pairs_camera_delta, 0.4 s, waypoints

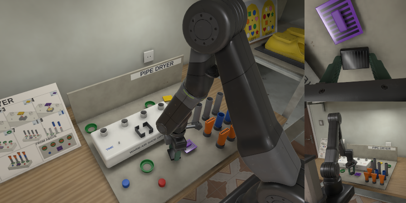R 93 214 860, 0 77 63, 27 61 -74, 53. Base. Camera 743, 0 -77 -63

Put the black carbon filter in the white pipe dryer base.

position x=-21 y=-70 z=-43 rotation rx=+0.0 ry=+19.9 rz=+16.3 grip=-4
